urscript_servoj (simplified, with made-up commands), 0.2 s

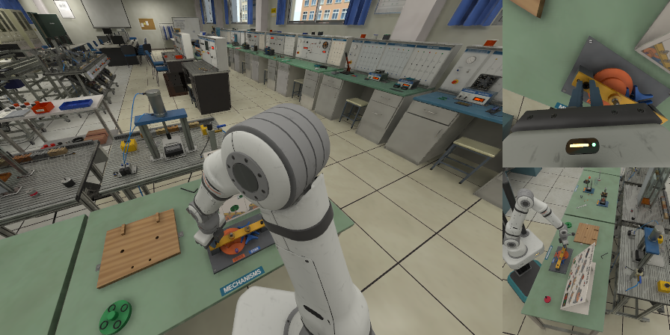R joints -56 22 127 0 30 168, 289 340 77, 0 0 -100, 93 -37 0, 12. Torso joints 474. Base. Camera 8 161 715, 75 10 -65, 13 -99 0
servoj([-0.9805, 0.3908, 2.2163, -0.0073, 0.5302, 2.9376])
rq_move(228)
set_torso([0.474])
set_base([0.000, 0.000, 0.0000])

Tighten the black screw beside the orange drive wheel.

servoj([-0.9796, 0.3905, 2.2148, -0.0066, 0.5325, 2.9360])
rq_move(193)
set_base([0.000, 0.000, 0.0003])
